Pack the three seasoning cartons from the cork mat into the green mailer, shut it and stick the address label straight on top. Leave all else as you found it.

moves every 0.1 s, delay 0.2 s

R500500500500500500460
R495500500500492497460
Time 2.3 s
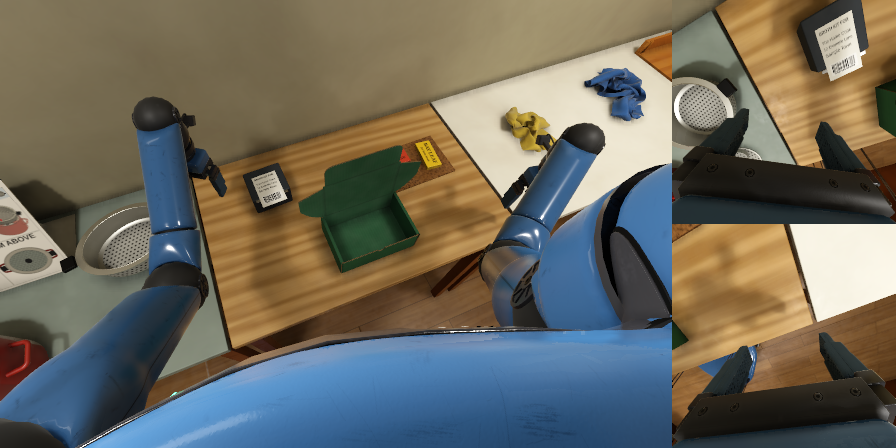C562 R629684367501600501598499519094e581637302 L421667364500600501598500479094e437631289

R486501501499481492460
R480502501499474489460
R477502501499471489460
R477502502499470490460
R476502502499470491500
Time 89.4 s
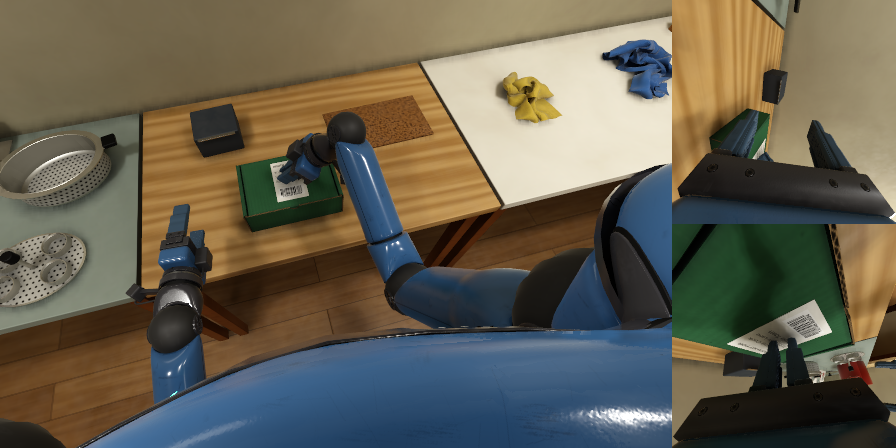C562 R471660368437577511484501401013e539645294 L429644330481521596496402521070e457642197

R505501479
R504507483
R503510491
R501511498
hold
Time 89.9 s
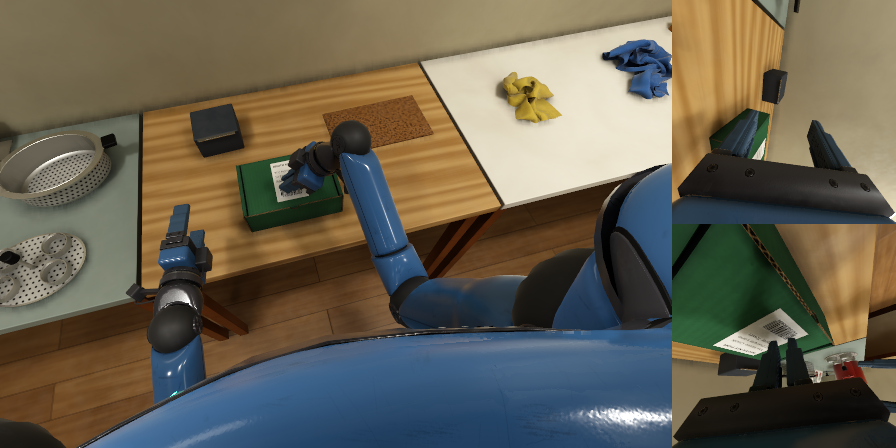C562 R473658360437577511483500401013e541647288 L429644330481521596496402521070e457642197

R500504500
hold
hold
R503487502499501500540
R508471505499503500540
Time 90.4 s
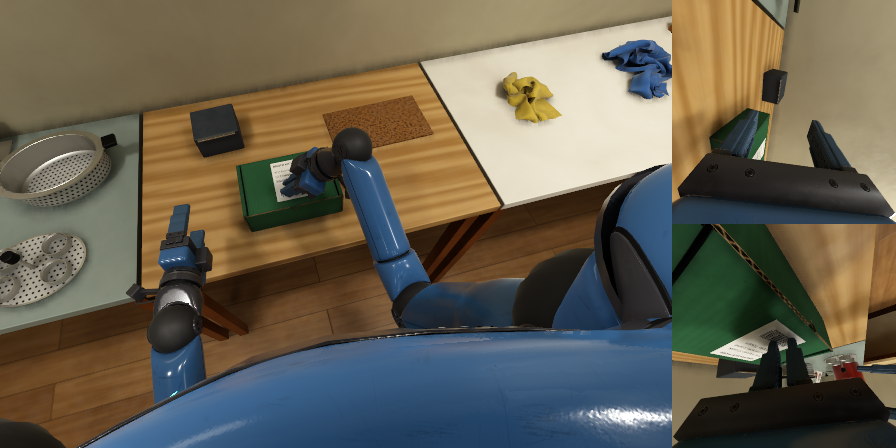C562 R474660360436576511484501401013e542647287 L429644330481521596496402521070e457642197

R519469513500506500540
R531479519500509499540
R536485522500510500537
R537487523500511500500
R537486524500511500500
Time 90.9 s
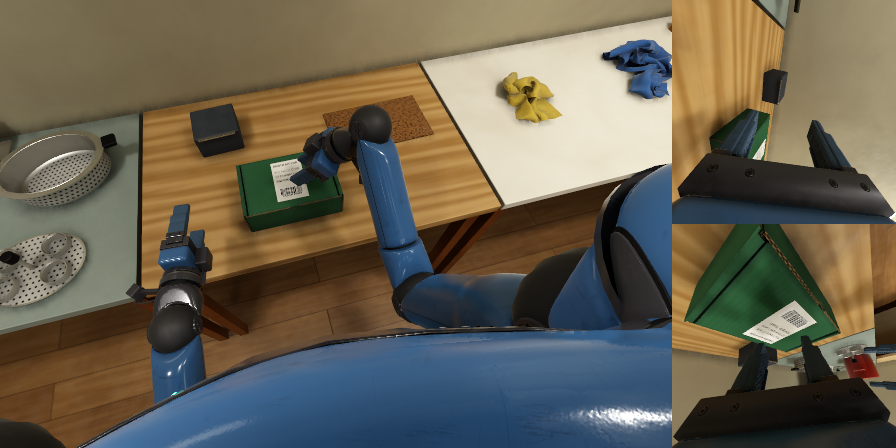C562 R484649366438577518473500404053e542646291 L429644330481521596496402521070e457642197

R537486523500511500500
R537486523500511500500
R534487521500510500500
R521492513500506499500
R507498504
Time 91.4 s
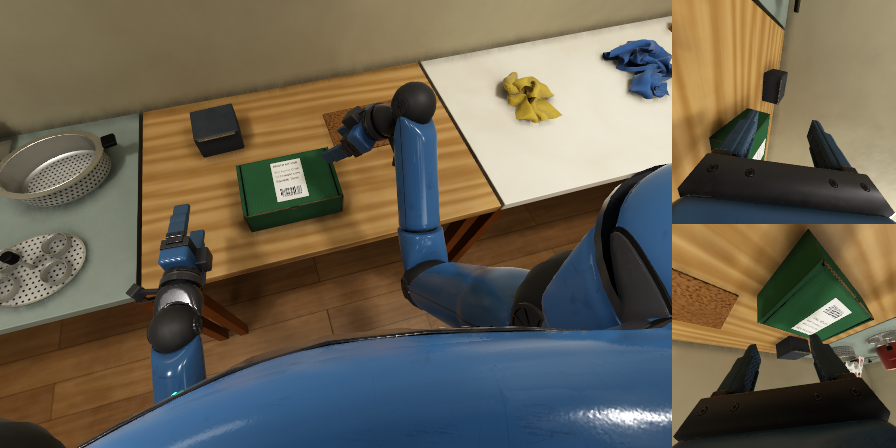C562 R504641378443576530454500411070e547644297 L429644330481521596496402521070e457642197

hold
hold
hold
hold
hold
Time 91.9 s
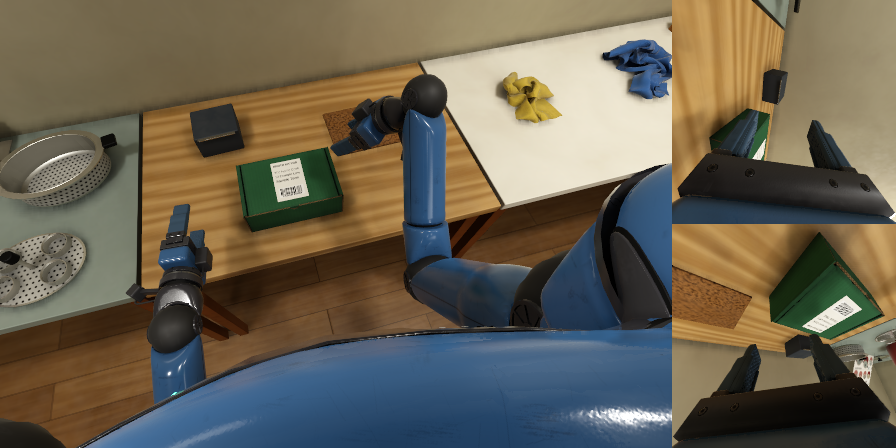C562 R508640381444577532451500413070e548644299 L429644330481521596496402521070e457642197

hold
hold
hold
hold
hold
hold
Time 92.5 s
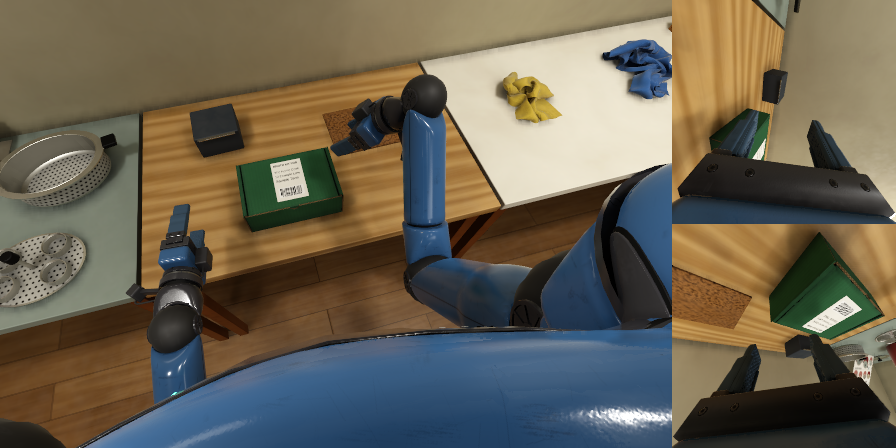C562 R508640381444577532451500413070e548644299 L429644330481521596496402521070e457642197

hold
hold
hold
hold
hold
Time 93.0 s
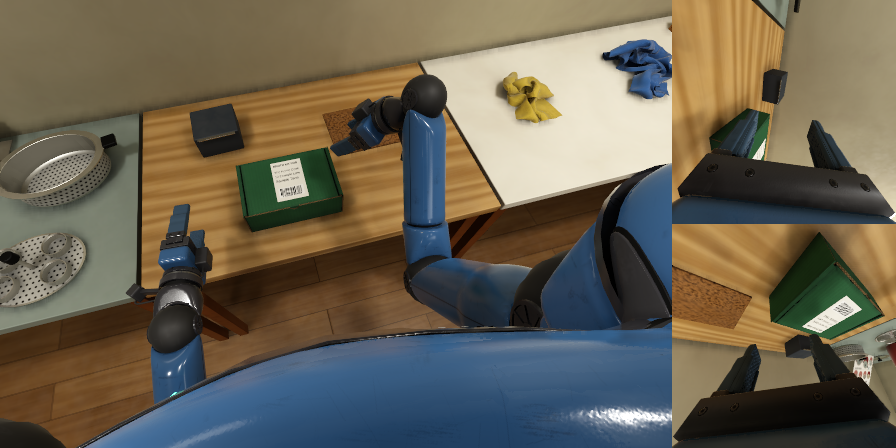C562 R508640381444577532451500413070e548644299 L429644330481521596496402521070e457642197

done
